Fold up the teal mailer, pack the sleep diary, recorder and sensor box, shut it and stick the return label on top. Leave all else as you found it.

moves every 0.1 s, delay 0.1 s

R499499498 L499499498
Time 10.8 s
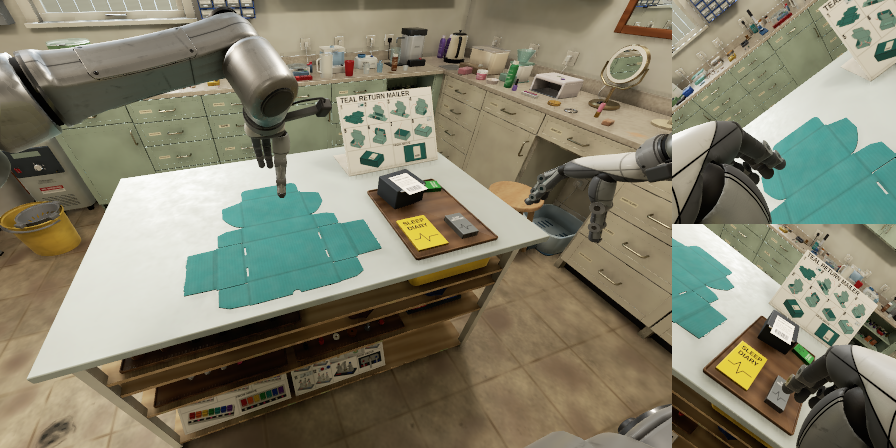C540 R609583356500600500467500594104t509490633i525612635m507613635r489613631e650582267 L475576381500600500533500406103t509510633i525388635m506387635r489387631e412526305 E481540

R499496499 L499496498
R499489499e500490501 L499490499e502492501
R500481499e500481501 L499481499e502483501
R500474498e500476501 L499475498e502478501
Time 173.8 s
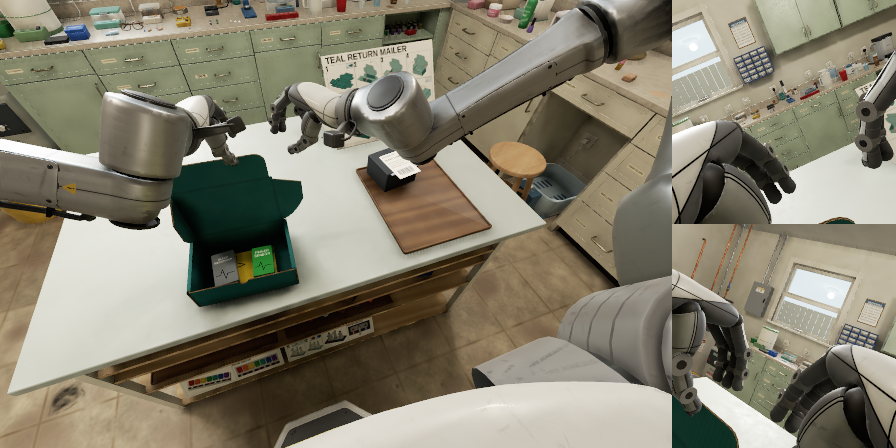C551 R485580367446582519444448565030t515528634i526573635m507574635r489544571e605517335 L457581364513591539534533412042t514478635i525420636m507420635r488420631e380518286 E481551

R510509504502491501500e523528493
R507508504502492501500e519528495
R510508505502492502500e518530495
R513509505502492502500e519537494
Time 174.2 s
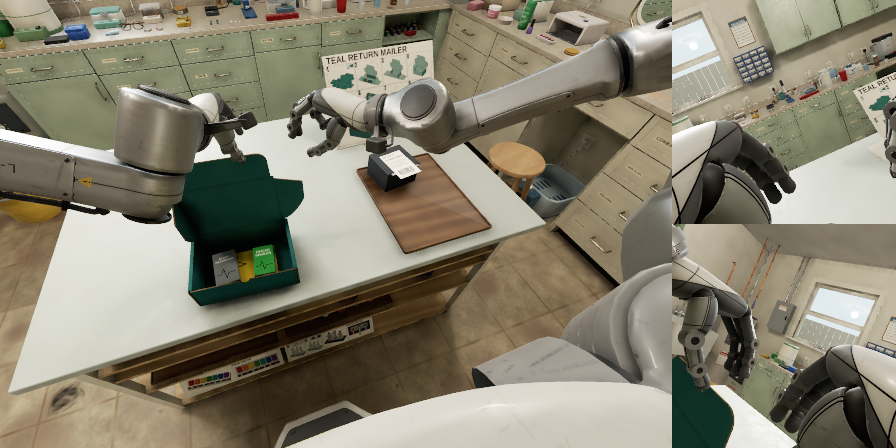C551 R490583369443580515438445555030t515528634i526573635m507574635r489544571e616528332 L458581365514591540534533412042t514478635i525420636m507420635r488420631e382518287 E481551

R512510504502491502500e520549493
R510509505502491502500
R506514507503492501500
R504518508503491501500e504585490 L499500499
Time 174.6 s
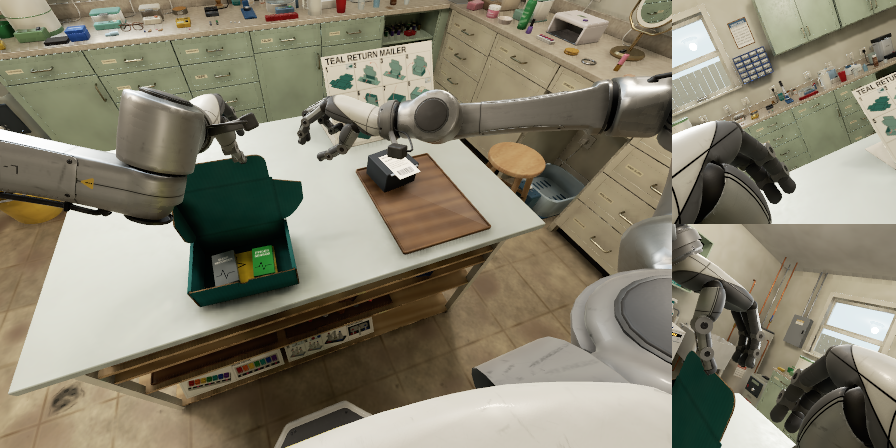C551 R494588372440579511432442545030t515528634i526573635m507574635r489544571e622552328 L458581365514591540534533412042t514478635i525420636m507420635r488420631e382519287 E481551

R501519508503490502500e494580491
R501518509503490503500
R501518509503491503500
R500520508504490503500
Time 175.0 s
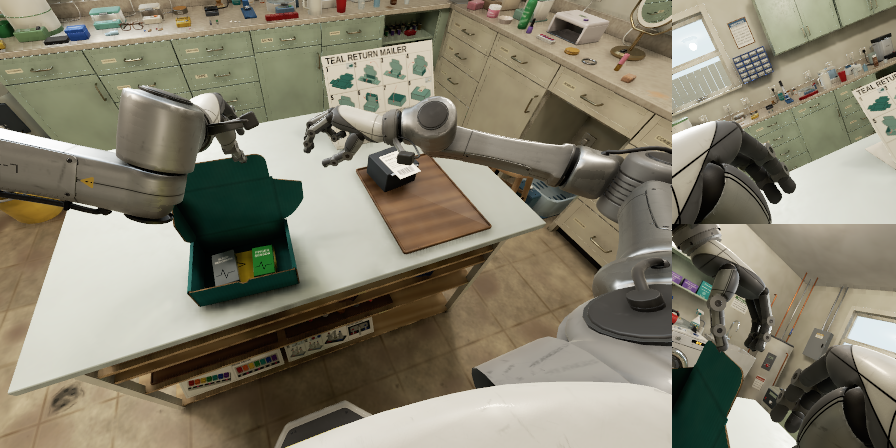C551 R495596375437577505428439533030t515528634i526573635m507574635r489544571e620579324 L458581365514591540534533412042t514478635i525420636m507420635r488420631e382519287 E481551

R500533514506483504500
R501550522508475505500
R499560527510470506500
R494561525510470506500
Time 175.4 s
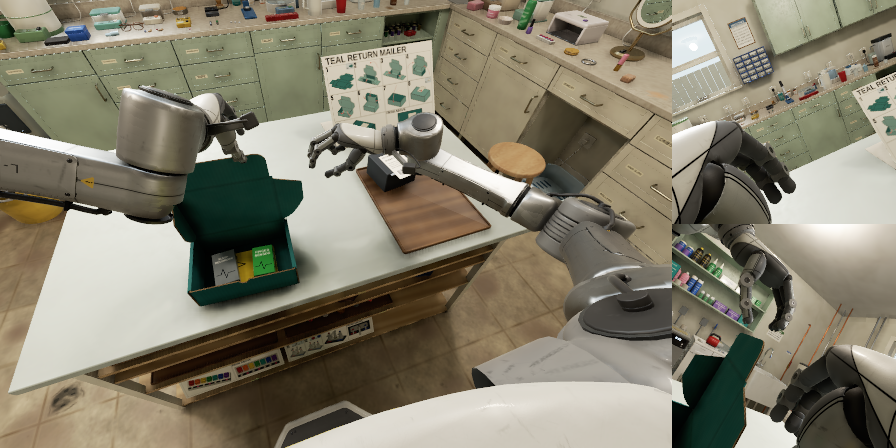C551 R496615384431572492427431502030t515528634i526573635m507574635r489544571e602602325 L458581365513591540534533412042t514478635i525420636m507420635r488420631e382519287 E481551

R475544512507478504500
R455524496504489501500
R460508491
R482501494
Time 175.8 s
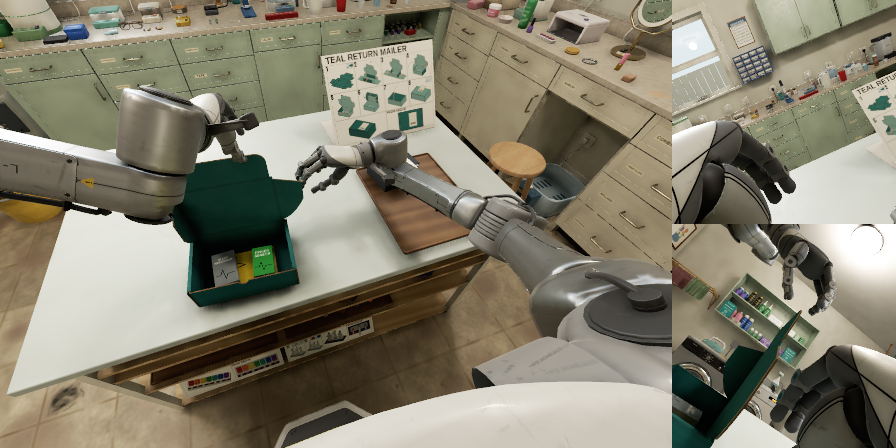C551 R483629384431570482433428482030t515528634i526573635m507574635r489544571e582606331 L458581365514591540534533412042t514478635i525420636m507420635r488420631e382518287 E481551

R497498499501500499500
hold
hold
hold
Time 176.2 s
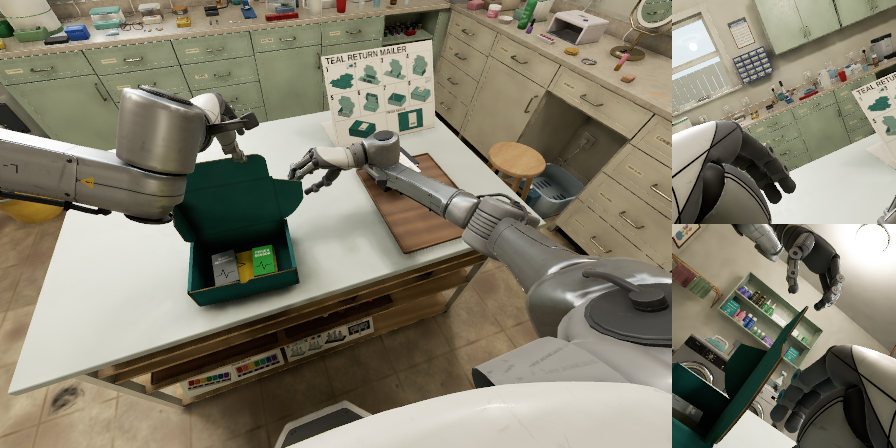C551 R482629385431570482432429482030t515528634i526573635m507574635r489544571e580605332 L458581365514591540534533412042t514478635i525420636m507420635r488420631e382518287 E481551

hold
L499499498
R498499497 L498499498
R498499497 L498500498
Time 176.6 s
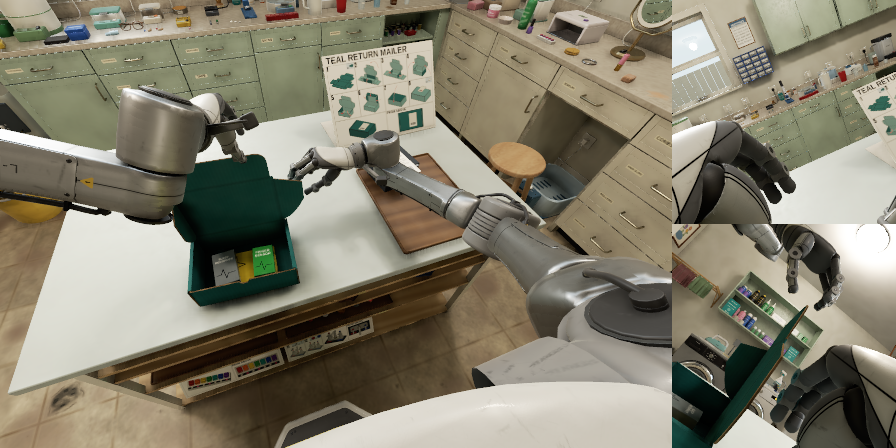C551 R482628385431570482432429482030t515528634i526573635m507574635r489544571e581605332 L458581365514591540534533412042t514478635i525420636m507420635r488420631e382519287 E481551

hold
hold
hold
L500510499500501500500t501493500i500504500m500504500r500503500
L499521500500502500500t501492500i500506500m500507500r500507500
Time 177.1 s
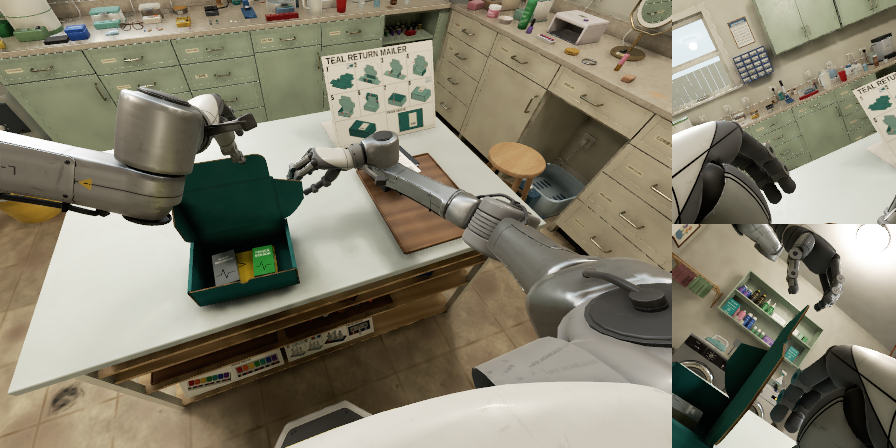C551 R482628384431570482432429482030t515528634i526573635m507574635r489544571e581606332 L458582365514591540534533412041t514478635i525420636m507421635r488420631e381520287 E481551

L498528501500502499500t501492500i500506500m500505500r500510500e497523505
L498526502501502499500t501494500i500506500m500506500r500505500e497521504
L499516500t501495500i500506500m500505500r500505500
Lt501495500i500506500m500506500r500505500
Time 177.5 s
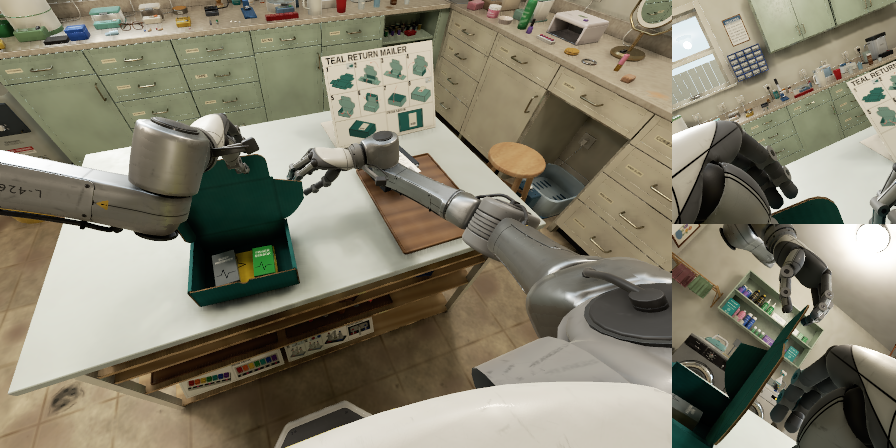C551 R482629384431570482432429482030t515528634i526573635m507574635r489544571e581606332 L457593366515591539531533411024t515469635i525428636m507428636r488428631e381528288 E481551

Lt501495500i500506500m500506500r500505500
Lt501495500i499506500m500506500r500506500
L500499499t501495500i499506500m500506500r500505500
Lt501495500i500507500m500506500r500506500
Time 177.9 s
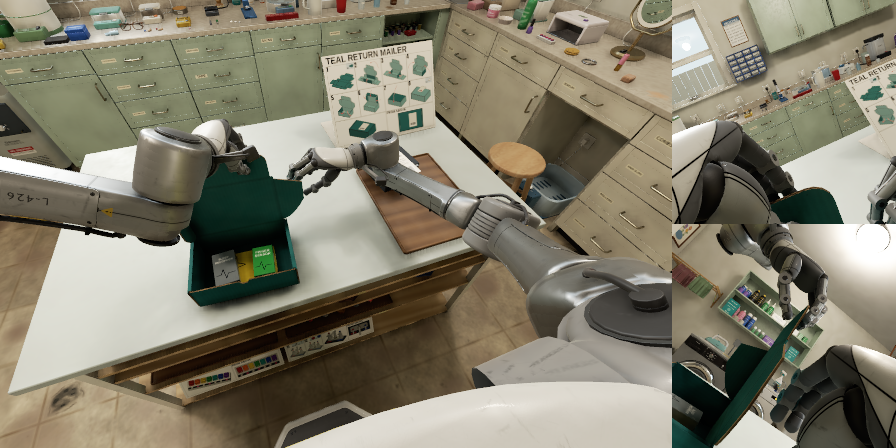C551 R482629384431570482432429482030t515528634i526573635m507574635r489544571e581606332 L457593365515591540531534411010t516463635i525436636m507436636r488435632e380528289 E481551

Lt501495500i500507500m500506500r500506500
Lt501495500i500507500m500506500r500506500
Lt500498499i500504499m500503499r500506500
Lt501487496i499507497m499503498r500503499
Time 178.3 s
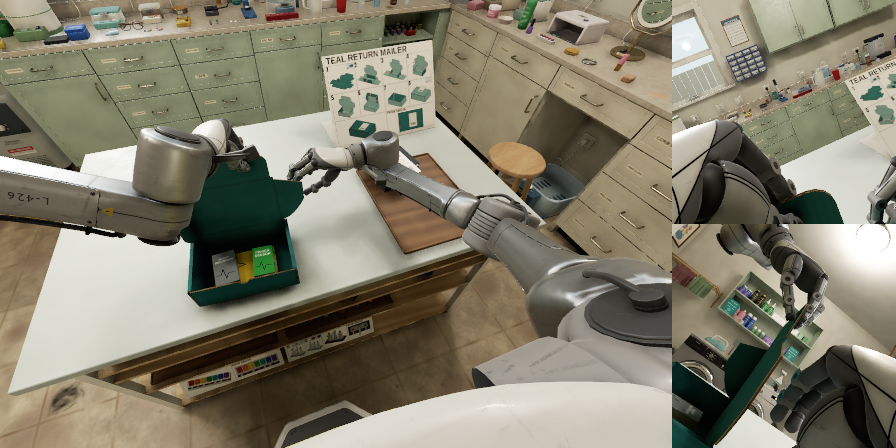C551 R482629384431570482432429482030t515528634i526573635m507574635r489544571e581606332 L457593366515591540531533411001t517459635i525442637m507442636r488441632e380528288 E481551

Lt503475489i497512494m499505496r500505498
Lt504467484i496516492m499507496r501506497
Lt504469485
L500498499500500500500t503470486i497518492m500509496
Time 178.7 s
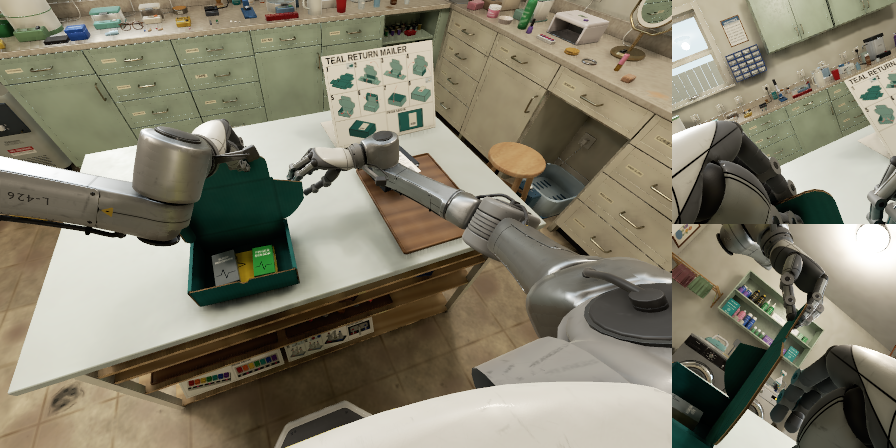C551 R482629384431570482432429482030t515528634i526573635m507574635r489544571e581606332 L457593365515591539531533411000t517457634i524443635m506442635r489442632e380528288 E481551

Lt503470486
R501499496 L500499498t503470486
R507499483500503499500 L500503498t503470486r500504498
R512498468500506499500 L500506499t503470485i502519491m499507496
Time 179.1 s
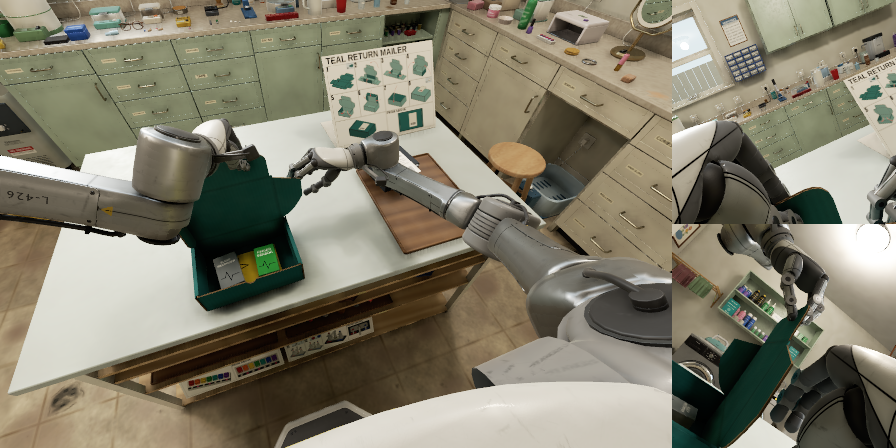C551 R482629383431571482432429482030t515528634i526573635m507574635r489544571e584606330 L457593365516591539531533411000t517457634i519443635m507444635r489445631e380528288 E481551

R509498461500506500500 Lt502470486
R501499461500505501500 Lt502471486r500502499
R493500465500508501500 L499505500t502471486i496518492
R487501468500513500500i501502501 Lt502471486i495517492r500504498
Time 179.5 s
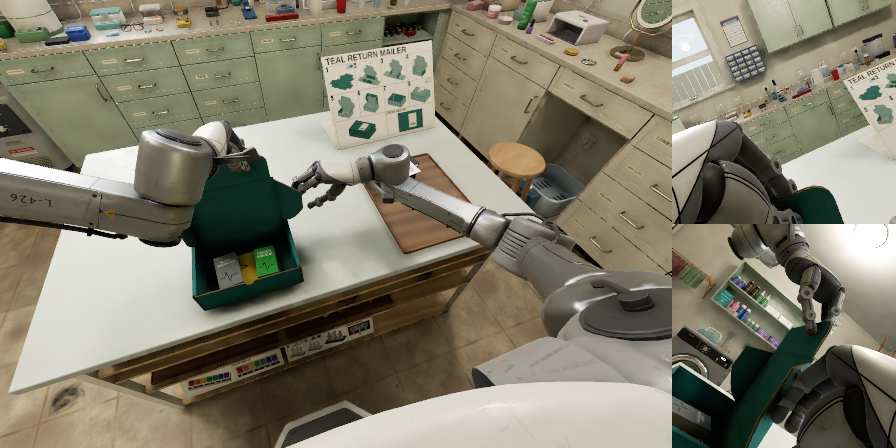C551 R484628369431571489430430489029t515528634i525572635m507574635r489544571e597611320 L457594366515591539531533411000t517456634i527443636m507443635r489443631e380529289 E481551

R483500471500519500500 Lt502471486r500505498
R480500474500523501500i501503501 Lt502472486
R477499478500525501500 Lt502472487
R473499481501525500500 Lt502472487
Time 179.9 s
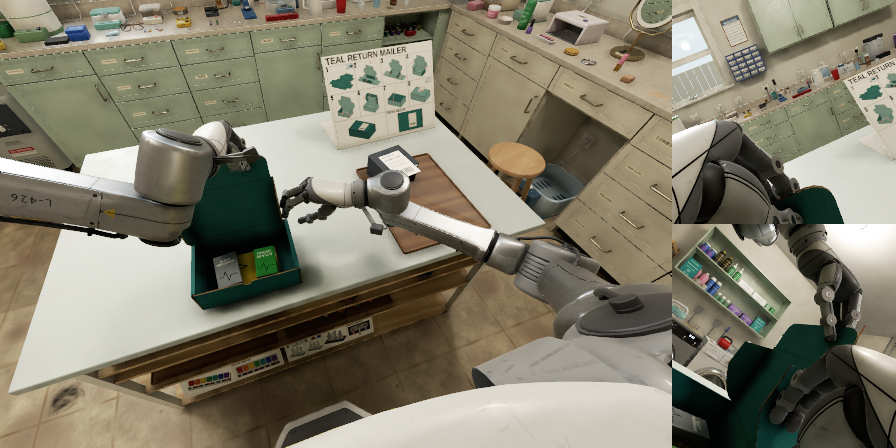C551 R478629360431572509429430510029t515528634i526573636m507573635r489544571e604614312 L457594366515591539531533411000t518456634i529443636m507442635r489442632e380529289 E481551

R469497485501524501500e496457545 Lt502472487
R470497491501524502500i500499500 Lt502472487i492518492
R473499501500523500500m500503501 Lt502472487
R476501506500519499500m500504501e463496523 Lt502473487i494519491
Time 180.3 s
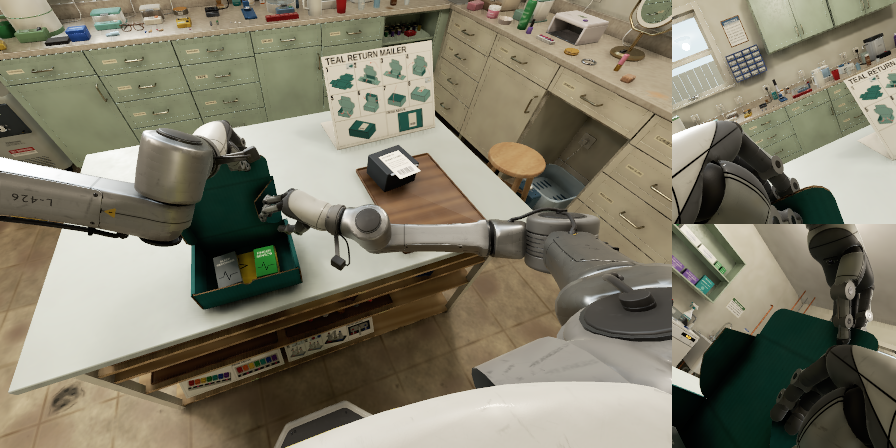C551 R466628356437570533438429533029t515528634i526574636m507572635r489544571e598601329 L457594366515591540531534411000t518455633i524442636m507442635r489442632e380529289 E481551

R484500505501511498500e475502511 Lt502473488i499521491
Re489501504 Lt502474488r500507497
Rm500503501 Lt501474488i496520491
Lt501474488
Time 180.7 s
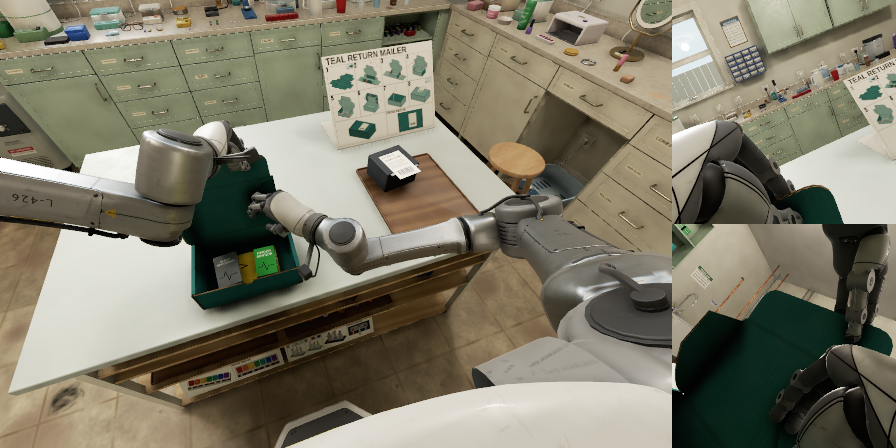C551 R462629358443571541442429541029t515528634i526574636m507573635r489544571e592601331 L457594366515590540531534411000t518455633i523442636m507442635r489442632e380529289 E481551

Lt501474487i499521490
Rm500504501 Lt501474488
Lt501474488
R499500500 Lt500474488i496519491
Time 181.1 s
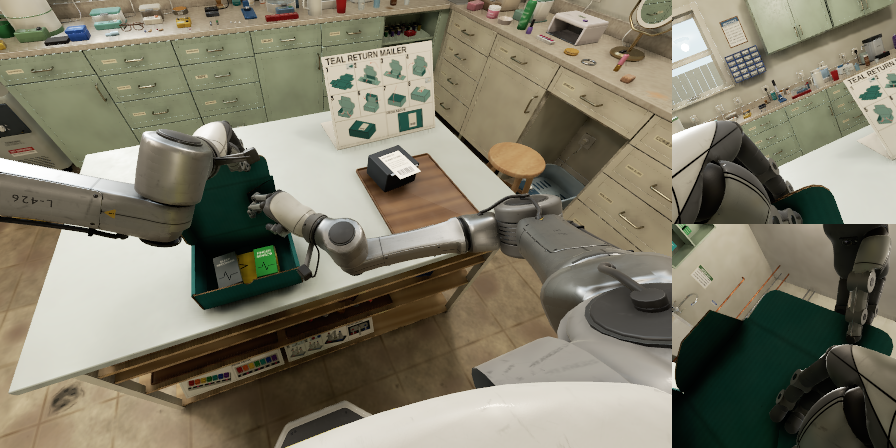C551 R462629358443571541442429541029t515528634i526574636m507573635r489544571e592601331 L457594366515590540531534411000t518455633i525442636m507442635r489442632e380529289 E481551

Lt500474488m499509496
Lt500474488i493518492
Lt501472487i490516493
R502499499500498500500 Lt501473488i491518492
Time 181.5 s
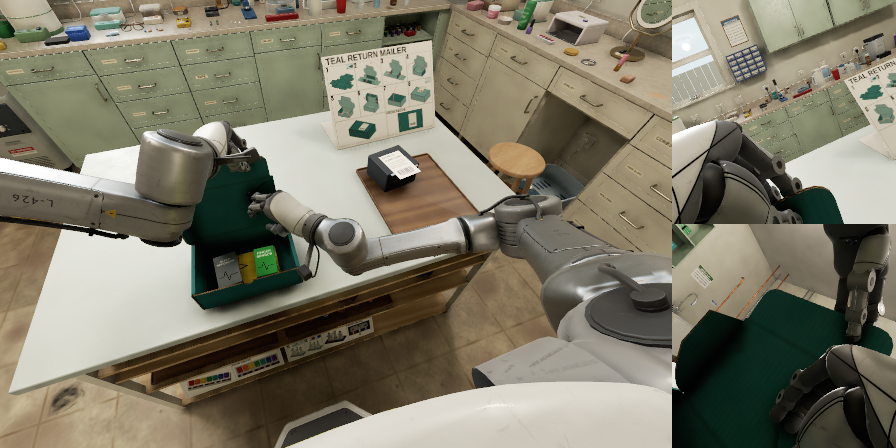C551 R462629358443571541442429541030t515528634i526574636m507574635r489544571e592602331 L457594366515591540531534411000t518455633i528442636m506442635r489442632e380529289 E481551

R516498496500490501500 Lt501473488i495520491
R531495492499480502500e543494481 Lt501474488
R533496490499476501500e541517461 Lt500474488i499521490
R527500498499480499500e517553441 Lt500474488i502521490
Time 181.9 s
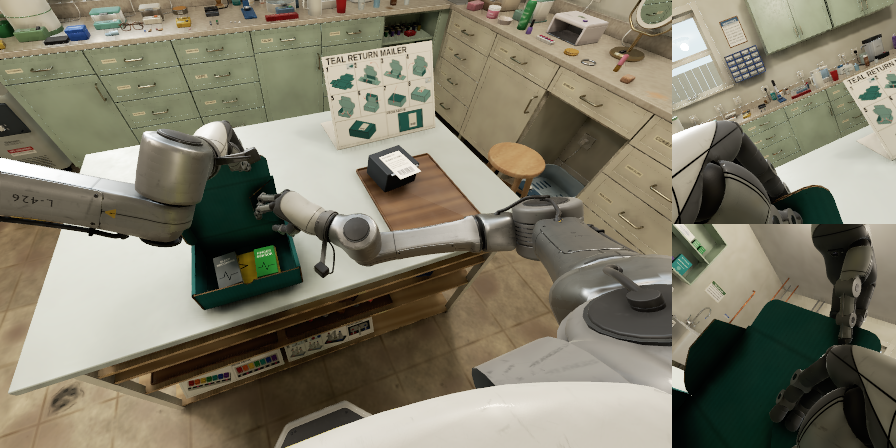C551 R469627356435570530437428530031t515528634i526574636m507576636r489544571e605601323 L457594366516590540531534411000t518455633i518442636m506442635r489442632e380529289 E481551

R524505509499487498500m500499500e498562440 Lt500474488
R522506513499490498500e490547456 Lt500474488i497519491
R518501511499489500500m500498499e489524478 Lt500474488
R516500510500489501500e491510493 Lt500474488
